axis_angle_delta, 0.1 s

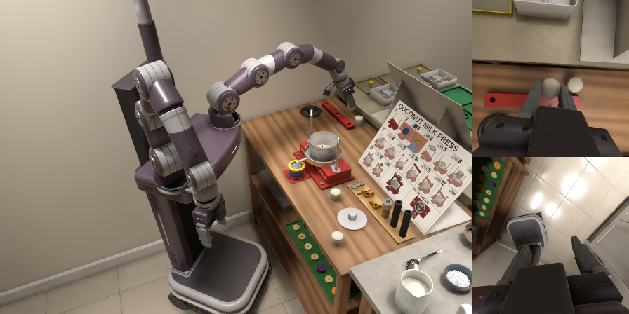R 282 -319 976, 1 0 -100, -1 -100 0, 78. L 448 697 854, 30 25 -92, 62 -78 -1, 35. Base. Camera 741 -895 1831, -40 67 -63, 89 44 -11

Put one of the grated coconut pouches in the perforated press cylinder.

right position: 0.0 0.0 0.0; rotation: 0.65 -0.76 0.02 0.1
left position: 0.1 -3.7 4.8; rotation: -0.03 0.01 -1.00 4.8; gripper: 3.1
base: 0.0 0.0 0.0
